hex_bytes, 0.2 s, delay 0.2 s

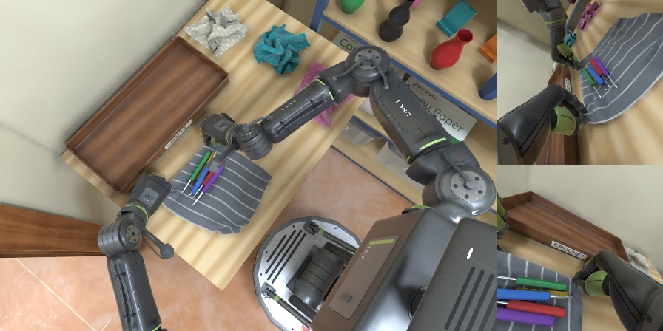R -99 900 301, -20 98 -5, -66 -10 74, 0, tips 15 42 125, 22 49 125, 4 49 127, -12 47 122, -27 49 109. L -229 887 158, -21 95 24, -54 9 -84, 0, tips 16 -42 123, 22 -55 125, 4 -54 125, -13 -50 122, -28 -52 110. Base. Camera 933, 1 97 25, 100 -1 0

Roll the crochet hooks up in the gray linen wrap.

8027F37CE7DB8117E9FFF8008008008008008008008008008008008008008008008147F47B0800800800FF3800800800800800800800800800800800800800800800800800800
